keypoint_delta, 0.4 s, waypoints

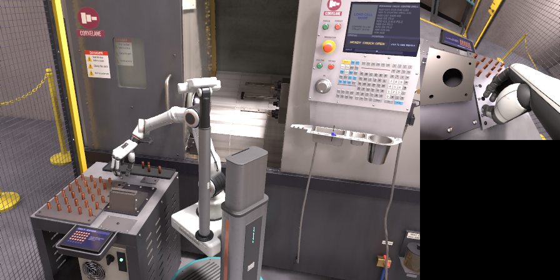R -478 915 1608, -8 99 -7, -76 -10 -64, 17, tips 21 47 176, 33 86 178, 8 86 178, -14 57 93, -31 56 83. Base. Camera 1863, 0 40 92, 100 -1 0

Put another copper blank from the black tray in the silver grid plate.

R600500606500499496496501520t500501500i500500500m500500500r500500500l501499501 B500500500
